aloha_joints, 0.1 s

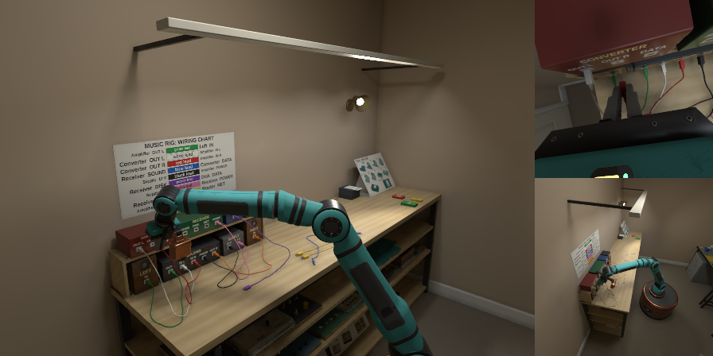R joints -29 26 62 -17 71 -139, 903 396 191, 43 -8 -90, -17 -99 0, 10. Camera -100 1122 733, 55 -80 -24, -82 -57 -1
[-0.506, 0.453, 1.088, -0.297, 1.245, -2.422, 0.09]

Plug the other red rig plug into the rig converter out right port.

[-0.504, 0.452, 1.088, -0.297, 1.239, -2.427, 0.00]
